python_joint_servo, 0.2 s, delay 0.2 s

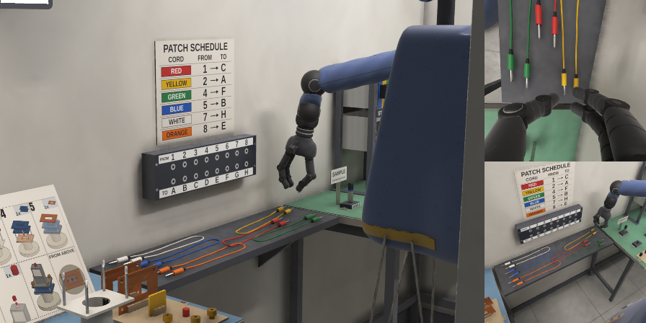R joints 106 62 -118 99 -65 -2 122, 791 -520 925, 21 0 -98, 98 6 21, 20, tips 0 -22 177, 15 21 178, -15 21 178. Torso joints 722. Base. Camera -635 1636 1481, 60 -78 -18, -79 -61 0
arm.servo_j([1.847, 1.089, -2.065, 1.729, -1.137, -0.043, 2.134])
arm.gripper.move(0.020)
arm.move_thumb(0.000, -0.022, 0.177)
arm.move_index(0.015, 0.021, 0.178)
arm.move_middle(-0.015, 0.021, 0.178)
torso.move(0.722)
base.move(0.000, 0.000, 0.000)

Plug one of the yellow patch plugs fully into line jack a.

arm.servo_j([1.818, 1.049, -2.069, 1.683, -1.146, -0.009, 2.108])
arm.gripper.move(0.021)
arm.move_thumb(0.000, -0.022, 0.176)
base.move(0.000, 0.000, 0.001)
